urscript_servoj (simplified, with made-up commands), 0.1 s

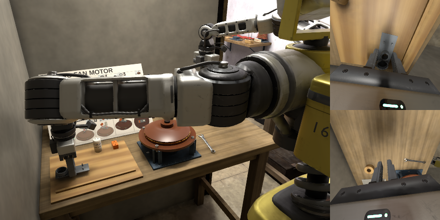R joints 106 16 -121 57 -62 78 117, 581 -150 198, 1 0 -100, -99 -10 -1, 14. L joints 90 64 -118 74 -82 63 -88, 456 463 36, 0 0 -100, -99 11 0, 37. Torso joints 431. Base. Camera -254 493 542, 80 -42 -42, -47 -88 -1
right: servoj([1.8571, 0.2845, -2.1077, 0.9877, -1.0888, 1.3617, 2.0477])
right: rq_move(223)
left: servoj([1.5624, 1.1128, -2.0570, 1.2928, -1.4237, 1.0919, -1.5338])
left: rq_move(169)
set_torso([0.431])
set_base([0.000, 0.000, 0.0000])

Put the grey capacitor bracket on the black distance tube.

right: servoj([1.8518, 0.2845, -2.1091, 0.9877, -1.0907, 1.3563, 2.0477])
left: servoj([1.6448, 1.1271, -2.0750, 1.4038, -1.4560, 1.1414, -1.2160])
left: rq_move(192)
set_torso([0.433])
